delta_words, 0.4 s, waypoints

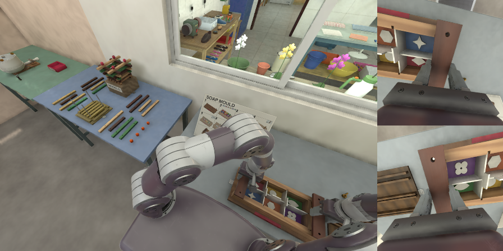R 567 735 84, 0 100 1, -88 0 47, 43. L 278 732 241, 0 100 0, -88 0 48, 43. Base. Camera 839, 0 78 62, 100 0 0

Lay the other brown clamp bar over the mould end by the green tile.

R down 6 away 1 tipaway 0 close 10 L down 5 tipaway 0 close 10 B500500500
